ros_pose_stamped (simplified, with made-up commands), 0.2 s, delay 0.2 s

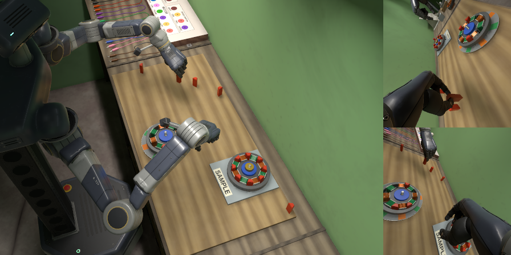R 504 -280 999, 0 1 -100, 71 71 0, 12, tips 15 28 124, 15 67 125, 7 43 74, -10 40 66, -21 39 60. L 567 141 925, 34 8 -94, -23 97 0, 2, tips 15 -34 124, 16 -58 125, 7 -44 65, -10 -41 57, -21 -40 52. Base. Camera 221 -947 2011, 21 58 -79, 94 -34 0
right_pose: {position: {x: 0.5039, y: -0.2803, z: 0.9987}, orientation: {x: -0.383, y: -0.924, z: -0.003, w: 0.002}}
right_gripper: {position: 0.0121}
right_thumb: {thumb_x: 0.0151, thumb_y: 0.0277, thumb_z: 0.1243}
right_index: {index_x: 0.0150, index_y: 0.0666, index_z: 0.1253}
right_middle: {middle_x: 0.0067, middle_y: 0.0431, middle_z: 0.0738}
right_ring: {ring_x: -0.0098, ring_y: 0.0400, ring_z: 0.0659}
right_little: {little_x: -0.0213, little_y: 0.0387, little_z: 0.0595}
left_pose: {position: {x: 0.5666, y: 0.1409, z: 0.9254}, orientation: {x: -0.116, y: 0.977, z: 0.020, w: 0.177}}
left_gripper: {position: 0.0018}
left_thumb: {thumb_x: 0.0150, thumb_y: -0.0340, thumb_z: 0.1241}
left_index: {index_x: 0.0161, index_y: -0.0578, index_z: 0.1252}
left_middle: {middle_x: 0.0066, middle_y: -0.0437, middle_z: 0.0651}
left_ring: {ring_x: -0.0096, ring_y: -0.0410, ring_z: 0.0574}
left_little: {little_x: -0.0213, little_y: -0.0402, little_z: 0.0521}
base: {forward: 0.0000, left: 0.0000, turn_left: 0.000}

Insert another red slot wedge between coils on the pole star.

right_pose: {position: {x: 0.5040, y: -0.2803, z: 0.9980}, orientation: {x: -0.383, y: -0.924, z: -0.003, w: 0.002}}
right_gripper: {position: 0.0119}
right_thumb: {thumb_x: 0.0152, thumb_y: 0.0276, thumb_z: 0.1244}
right_index: {index_x: 0.0149, index_y: 0.0662, index_z: 0.1252}
right_middle: {middle_x: 0.0066, middle_y: 0.0435, middle_z: 0.0743}
right_ring: {ring_x: -0.0098, ring_y: 0.0400, ring_z: 0.0661}
right_little: {little_x: -0.0210, little_y: 0.0389, little_z: 0.0587}
left_pose: {position: {x: 0.4933, y: 0.0558, z: 0.9396}, orientation: {x: -0.152, y: 0.973, z: 0.025, w: 0.173}}
left_gripper: {position: 0.0000}
left_thumb: {thumb_x: 0.0160, thumb_y: -0.0470, thumb_z: 0.1202}
left_index: {index_x: 0.0177, index_y: -0.0469, index_z: 0.1211}
left_middle: {middle_x: 0.0066, middle_y: -0.0447, middle_z: 0.0623}
left_ring: {ring_x: -0.0106, ring_y: -0.0419, ring_z: 0.0566}
left_little: {little_x: -0.0214, little_y: -0.0415, little_z: 0.0509}
